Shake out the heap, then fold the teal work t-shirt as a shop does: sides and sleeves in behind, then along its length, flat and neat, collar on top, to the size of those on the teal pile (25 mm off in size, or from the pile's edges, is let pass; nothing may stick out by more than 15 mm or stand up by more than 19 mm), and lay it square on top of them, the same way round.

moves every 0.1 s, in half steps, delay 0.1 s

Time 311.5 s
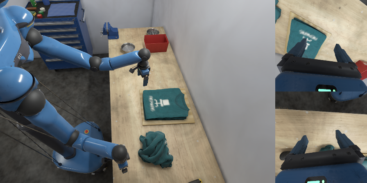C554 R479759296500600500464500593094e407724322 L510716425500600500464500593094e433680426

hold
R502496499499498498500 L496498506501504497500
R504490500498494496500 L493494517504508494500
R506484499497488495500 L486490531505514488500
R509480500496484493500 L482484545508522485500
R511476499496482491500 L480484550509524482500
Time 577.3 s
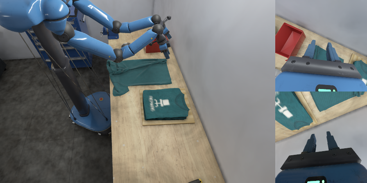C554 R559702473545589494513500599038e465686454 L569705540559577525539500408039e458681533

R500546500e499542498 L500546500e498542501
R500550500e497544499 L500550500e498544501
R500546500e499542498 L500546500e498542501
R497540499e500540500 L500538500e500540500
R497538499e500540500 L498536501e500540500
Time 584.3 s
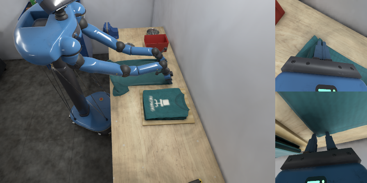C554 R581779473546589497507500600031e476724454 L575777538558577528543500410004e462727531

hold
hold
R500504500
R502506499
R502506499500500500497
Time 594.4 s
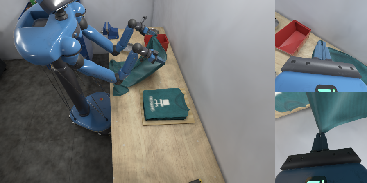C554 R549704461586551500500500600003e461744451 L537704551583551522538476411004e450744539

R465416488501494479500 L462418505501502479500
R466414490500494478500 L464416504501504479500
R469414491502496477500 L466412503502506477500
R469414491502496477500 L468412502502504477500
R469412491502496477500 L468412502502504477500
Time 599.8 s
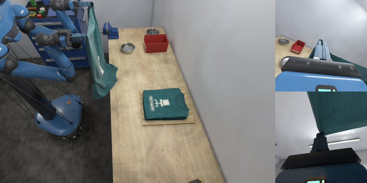C554 R425639440599497513487500599003e377720435 L413639538599497512510466406004e365720531

hold
hold
hold
hold
hold
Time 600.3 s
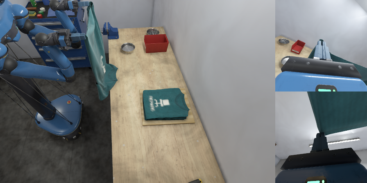C554 R424639440599497513487500599003e377720435 L412639538599496512510466406004e365720531

hold
hold
R498454496 L497454504
R501412493 L499412507
R499398489 L497398508
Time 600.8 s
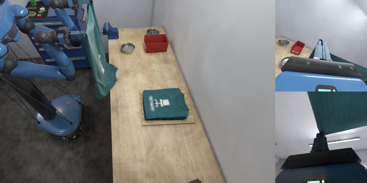C554 R425632440599496513487500599003e379716435 L412632538599496512510466406004e367716532

R497406490 L495404509
R496440493 L495438504
R496490497 L496492502
R500568500 L500570500
R504636500 L503636501
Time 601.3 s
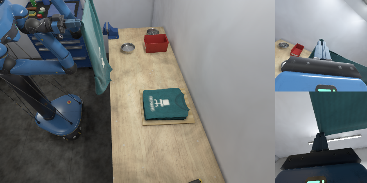C554 R424619438599496513487500599003e385696434 L411619540599496512510466406004e372697534

R504640500 L503640501
R500576500 L500576500
R496490500 L496490500
R496404500 L496404500
R496350500 L496350500
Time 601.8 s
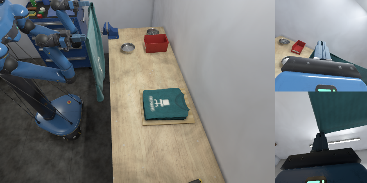C554 R425636438599496513487500599003e378720433 L412636540599496512510466406004e365720533

R496378500 L496376500
R497446499 L497444499
R502534499 L500534500
R502614499 L503616501
R503652501 L505652502
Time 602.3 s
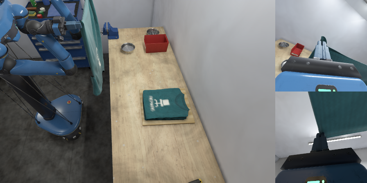C554 R424623438599497513487500599003e385699434 L411623540599496512510466406003e372699534

R502604499 L503604501
R497528499 L496528500
R495436498 L493436499
R496366500 L496366500
R497356499 L497356499
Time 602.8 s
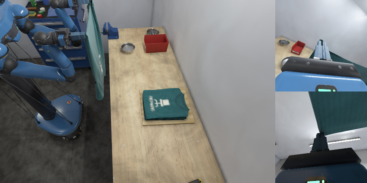C554 R425631438599496513487500599003e379716433 L412631540599496512510466406003e366717534

R497416499 L497416499
R497496499 L498496501
R503586501 L503586501
R504644500 L504644500
R503610501 L503610501
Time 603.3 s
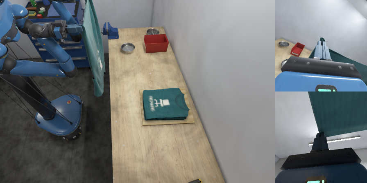C554 R425629438599497513487500599003e383704434 L412629540599496512510466406003e371705534

R497542499 L498542501
hold
hold
hold
hold
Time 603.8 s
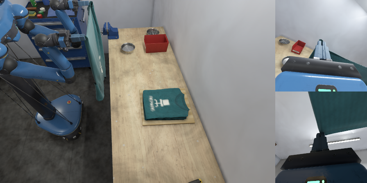C554 R424639438599496513487500599003e378720433 L411639540599496512510466406003e365720534

hold
hold
L497498499
hold
hold
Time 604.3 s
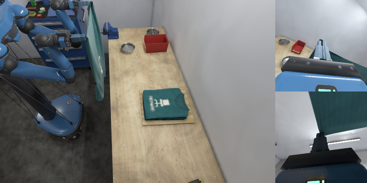C554 R425639438599497513487500599003e378720433 L412639540599496512510466406003e365720533

R500498500
hold
hold
hold
hold
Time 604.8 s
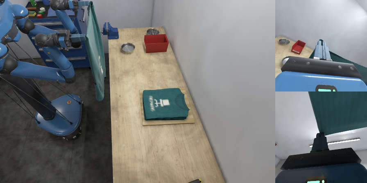C554 R425639438599497513487500599003e378720433 L412639540599496512510466406003e365720533

hold
hold
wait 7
R500502500 L501502502
R510514502500502504500 L510514502500498504500
R521532503500502509500 L521530506501496506500
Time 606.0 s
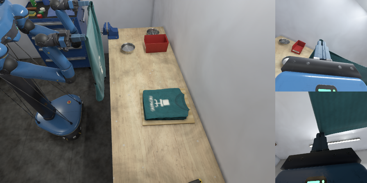C554 R425639438599497513487500599003e378720433 L412639540599496512510466406003e365720534

R537552502499504512500 L534550510501494511500
R546566502499506516500 L544566512501492515500
R549572505498506519500 L547572510502490517500
R549572505498506519500 L547574510502490517500
R546572504500506518500 L546572511500490518500
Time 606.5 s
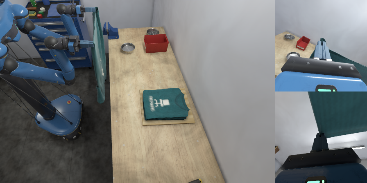C554 R437656439599512508492500600003e372729434 L423656542598510519521469407003e359730530

R546572504499504516500 L544572512500490518500
R546572504497504517500 L543572510502492517500
R545572505498506519500 L545572509501492515500
R545572505500506518500 L545572509502490517500
R545572505500506518500 L543572510502490517500
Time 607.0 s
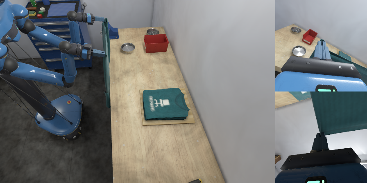C554 R449674441596527504496500600003e368734434 L435674545594524526532473409003e355736529

R544574503501508520500 L542572508502492517500
R544574503501508520500 L541574507500492518500
R542572504500506518500 L541572507500492518500
R542572504500506518500 L543572506502494517500
R542572504502508517500 L543572506502494517500
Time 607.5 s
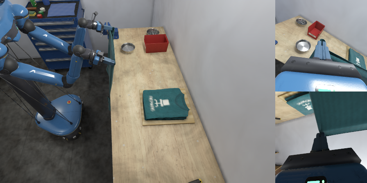C554 R461695442590544498502499600003e367737435 L447695547586539534543480412003e353739527

R542572504502508517500 L541574507502492517500
R542572504501506520500 L541572507502492517500
R540572505501506520500 L540572505502492517500
R539572503502506517500 L540572505502492517500
R538570504502506517500 L538570506502494517500
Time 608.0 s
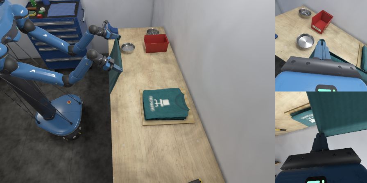C554 R473716444580559493509499600003e368734435 L459715549576552540552489415003e354737526

R530556503501506515500 L531556505500494513500
R521538501500504509500 L521540503500496509500
R509518500500502504500 L510520502500498504500
R502504499
hold
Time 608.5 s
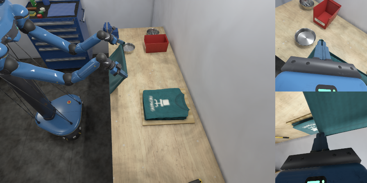C554 R481730444572568490513500599003e371730436 L467730550568560543556496417003e357733526

hold
hold
hold
hold
hold
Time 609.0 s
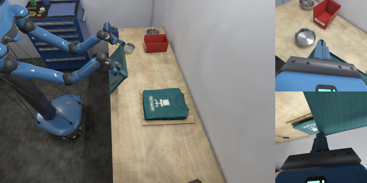C554 R481729444572568490513500599003e371730436 L467729550568560543556495417003e357733526

hold
B502500500
B504500500
B506500500
B508500500
B510500500
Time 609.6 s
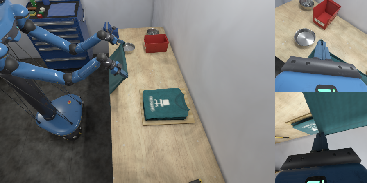C554 R482729444572568490513500599003e372730436 L468729550568560543556495417003e359733526

B512500500
B514501500
B516501500
B518500500
B520500500
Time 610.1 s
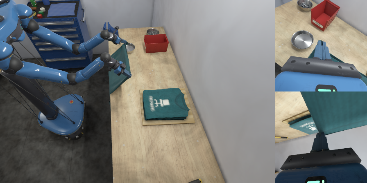C554 R490729446572568490513500599003e382730437 L476729551568560543556495417003e368733527

B522501500
B523501500
B524500500
B525500500
B527501500
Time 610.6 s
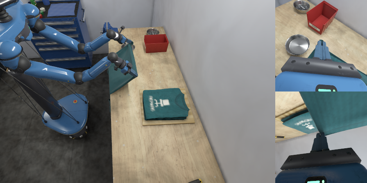C554 R502729448572568490513500599003e394730439 L489729553568560543556495417003e381733529

B528501499
B529500499
B530500500
B530501500
B531501500
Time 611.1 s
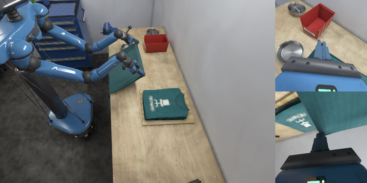C554 R517729449572568490513500599003e407730441 L503729555568560542556495417003e393733531

B531501500
B532501500
B532501500
B532500500
B531500500
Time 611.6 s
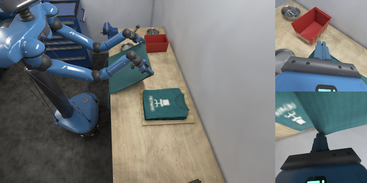C554 R534729452572568490513500599003e424730444 L520729557568560542556495417003e411733534

B531501500
B530501500
B530500500
B529500500
B529501500
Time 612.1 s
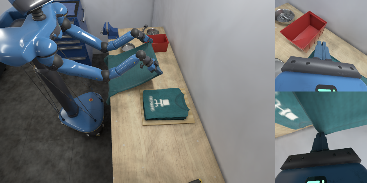C554 R551729454572568490513500599003e441730446 L537729560568560542556495417003e427733536

B528501500
B526501500
B524500500
B523500499
B522500499
